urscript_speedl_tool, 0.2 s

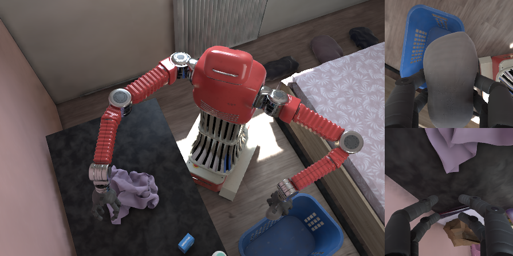R -340 1474 360, 0 87 -49, 100 0 -1, 35, tips 18 -26 147, 18 25 147, -18 25 147, -18 -25 147. L 453 1686 451, 5 100 -8, -78 9 62, 28, tips 18 24 145, 18 -20 145, -18 -20 145, -18 24 145. Camera 2355, 1 88 47, 100 -2 0

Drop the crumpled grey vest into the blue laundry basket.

speedl(in_tool([0.039, -0.002, 0.088, 0.00, 0.00, 0.00]), a=5) # right
rq_move(185) # right
set_thumb([0.000, 0.000, 0.000]) # right
set_index([0.000, 0.000, 0.000]) # right
set_middle([0.000, 0.000, 0.000]) # right
set_ring([0.000, 0.000, 0.000]) # right
speedl(in_tool([-0.072, -0.112, 0.199, 0.03, 0.01, 0.01]), a=5) # left
rq_move(229) # left
set_thumb([0.000, 0.000, 0.000]) # left
set_index([0.000, 0.000, 0.000]) # left
set_middle([0.000, 0.000, 0.000]) # left
set_ring([0.000, 0.000, 0.000]) # left
